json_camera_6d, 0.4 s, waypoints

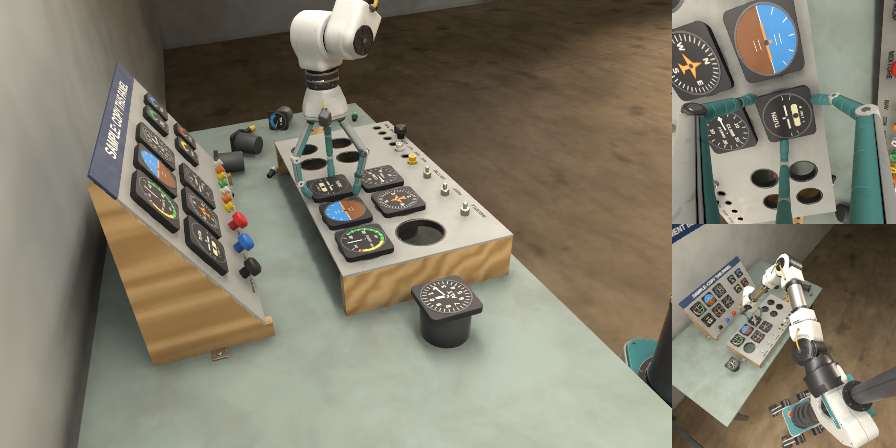R -8 -77 1056, 8 85 52, -88 -19 44, 89, tips 0 -52 199, 43 26 199, -44 26 199. Base. Camera 1392, -8 -85 -53
{"arm": {"position": [-0.008, -0.077, 1.056], "rotation": [-0.474, 0.494, -0.729, -0.877, -0.191, 0.440], "gripper": 0.089, "thumb": [0.000, -0.052, 0.199], "index": [0.043, 0.026, 0.199], "middle": [-0.044, 0.026, 0.199]}, "base": [0.000, 0.000, 0.000]}

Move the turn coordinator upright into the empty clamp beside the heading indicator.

{"arm": {"position": [-0.011, -0.109, 1.037], "rotation": [-0.474, 0.494, -0.729, -0.877, -0.191, 0.440], "gripper": 0.074, "thumb": [0.000, -0.021, 0.194], "index": [0.009, 0.002, 0.191], "middle": [-0.008, 0.004, 0.191]}, "base": [0.000, 0.000, 0.000]}
